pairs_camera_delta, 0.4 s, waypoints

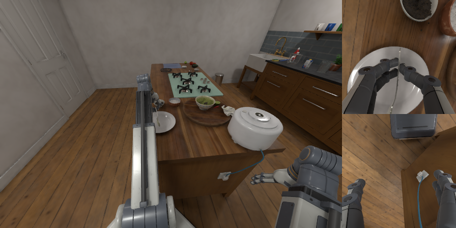R 434 329 481, 0 79 61, -78 -38 50, 126, tips 0 -75 146, 12 74 147, -12 74 147. L -105 -37 819, 18 62 76, 93 -36 7, 0, tips 0 7 144, 12 -6 146, -12 -7 146. Camera 550, 0 -79 -61

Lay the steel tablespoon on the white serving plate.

R: position x=+1 y=+0 z=+0 rotation rx=+0.1 ry=+0.0 rz=+0.0 | L: position x=+2 y=+19 z=+17 rotation rx=+0.5 ry=+0.4 rz=+0.2 thumb thumb_x=+0 thumb_y=-23 thumb_z=-14 index index_x=+0 index_y=+21 index_z=-11 middle middle_x=+0 middle_y=+23 middle_z=-14
